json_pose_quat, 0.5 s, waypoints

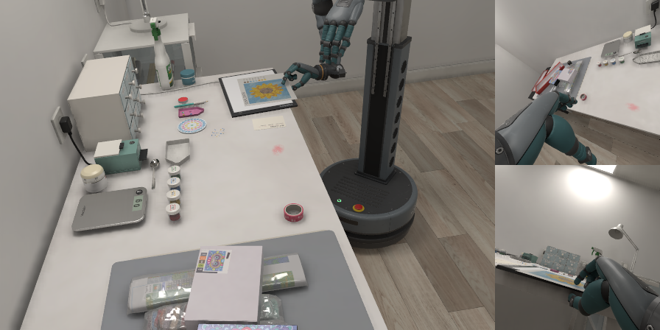R 226 -252 747, 82 -32 -47, 30 -46 83, 10, tips 15 29 124, 16 65 125, 6 43 73, -10 40 66, -21 39 59. L 528 110 1048, 0 0 -100, -100 0 0, 96, tips 15 12 123, 21 -106 124, 4 -106 125, -13 -107 122, -28 -104 102. Camera 1471 609 1459, -61 -54 -58, -61 78 -9
{"right": {"position": [0.226, -0.252, 0.747], "rotation": [0.370, 0.778, 0.362, 0.357], "gripper": 0.010, "thumb": [0.015, 0.029, 0.124], "index": [0.016, 0.065, 0.125], "middle": [0.006, 0.043, 0.073], "ring": [-0.010, 0.040, 0.066], "little": [-0.021, 0.039, 0.059]}, "left": {"position": [0.528, 0.110, 1.048], "rotation": [0.001, 0.707, -0.707, -0.001], "gripper": 0.096, "thumb": [0.015, 0.012, 0.123], "index": [0.021, -0.106, 0.124], "middle": [0.004, -0.106, 0.125], "ring": [-0.013, -0.107, 0.122], "little": [-0.028, -0.104, 0.102]}}

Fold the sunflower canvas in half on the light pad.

{"right": {"position": [0.224, -0.250, 0.760], "gripper": 0.004, "thumb": [0.015, 0.033, 0.124], "index": [0.016, 0.061, 0.125], "middle": [0.006, 0.043, 0.074], "ring": [-0.010, 0.040, 0.067]}, "left": {"position": [0.528, 0.110, 1.049], "rotation": [0.000, 0.708, -0.707, -0.001]}}
